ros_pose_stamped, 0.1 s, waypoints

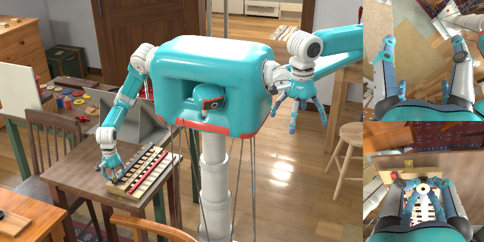R 212 -374 78, -1 2 -100, -74 -67 0, 20, tips 0 -17 123, 16 0 123, 0 17 123, -18 0 123. L 270 379 559, 0 0 -100, 1 -100 0, 126, tips 0 73 123, 73 0 123, 0 -73 123, -73 0 123. Base. Camera 1318 573 1162, -76 -41 -50, -45 89 -6
right_pose: {position: {x: 0.2117, y: -0.3740, z: 0.0777}, orientation: {x: -0.914, y: 0.405, z: 0.008, w: 0.006}}
right_gripper: {position: 0.0202}
right_thumb: {thumb_x: 0.0000, thumb_y: -0.0169, thumb_z: 0.1227}
right_index: {index_x: 0.0159, index_y: 0.0000, index_z: 0.1229}
right_middle: {middle_x: 0.0000, middle_y: 0.0167, middle_z: 0.1231}
right_ring: {ring_x: -0.0178, ring_y: 0.0000, ring_z: 0.1227}
left_pose: {position: {x: 0.2696, y: 0.3789, z: 0.5589}, orientation: {x: -1.000, y: -0.003, z: -0.002, w: 0.002}}
left_gripper: {position: 0.1261}
left_thumb: {thumb_x: 0.0000, thumb_y: 0.0727, thumb_z: 0.1231}
left_index: {index_x: 0.0728, index_y: 0.0000, index_z: 0.1231}
left_middle: {middle_x: 0.0000, middle_y: -0.0728, middle_z: 0.1231}
left_ring: {ring_x: -0.0728, ring_y: 0.0000, ring_z: 0.1231}
base: {forward: 0.0000, left: 0.0000, turn_left: 0.000}

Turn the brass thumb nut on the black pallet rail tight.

right_pose: {position: {x: 0.2116, y: -0.3737, z: 0.0789}, orientation: {x: -0.930, y: 0.369, z: 0.008, w: 0.005}}
right_gripper: {position: 0.0074}
right_thumb: {thumb_x: 0.0000, thumb_y: -0.0179, thumb_z: 0.1227}
right_index: {index_x: 0.0169, index_y: 0.0000, index_z: 0.1229}
right_middle: {middle_x: 0.0000, middle_y: 0.0177, middle_z: 0.1231}
right_ring: {ring_x: -0.0188, ring_y: 0.0000, ring_z: 0.1227}
left_pose: {position: {x: 0.2692, y: 0.3793, z: 0.5589}, orientation: {x: -1.000, y: -0.008, z: 0.004, w: 0.000}}
base: {forward: 0.0005, left: -0.0001, turn_left: 0.000}
